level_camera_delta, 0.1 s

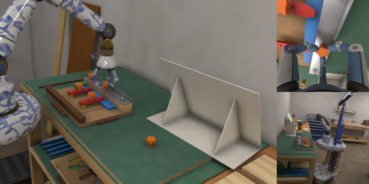R -114 505 1234, 1 100 0, 93 -1 37, 29, tips 0 -22 131, 20 11 132, -19 11 131. Base. Camera 593, 3 39 92, 100 -8 0

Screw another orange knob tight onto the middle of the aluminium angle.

R500499499500557500485t500505497i489495494m508496495 B500500500
